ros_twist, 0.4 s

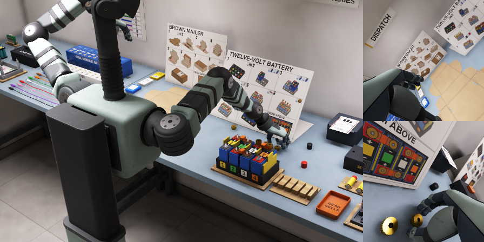R 640 -243 19, 1 0 -100, 64 -77 1, 32, tips 13 17 105, 20 62 106, 5 62 105, -8 34 55. L 434 360 400, 0 0 -100, -100 0 0, 81, tips 13 10 103, 18 -89 104, 3 -89 105, -11 -90 102. Base. Camera -822 -1018 1087, 66 57 -50, 63 -78 -6

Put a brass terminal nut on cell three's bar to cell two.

right_twist: {linear: {x: 0.000, y: 0.000, z: 0.000}, angular: {x: 0.00, y: 0.00, z: 0.00}}
right_gripper: {position: 0.021}
right_thumb: {thumb_x: 0.000, thumb_y: 0.013, thumb_z: 0.000}
right_index: {index_x: 0.000, index_y: -0.017, index_z: 0.000}
right_middle: {middle_x: 0.000, middle_y: -0.012, middle_z: -0.001}
right_ring: {ring_x: 0.000, ring_y: 0.000, ring_z: 0.000}
left_twist: {linear: {x: 0.000, y: 0.000, z: 0.000}, angular: {x: 0.00, y: 0.00, z: 0.00}}
left_gripper: {position: 0.081}
left_thumb: {thumb_x: 0.000, thumb_y: 0.000, thumb_z: 0.000}
left_index: {index_x: 0.000, index_y: 0.000, index_z: 0.000}
left_middle: {middle_x: 0.000, middle_y: 0.000, middle_z: 0.000}
left_ring: {ring_x: 0.000, ring_y: 0.000, ring_z: 0.000}
cmd_vel: {linear: {x: 0.000, y: 0.000}, angular: {z: 0.000}}
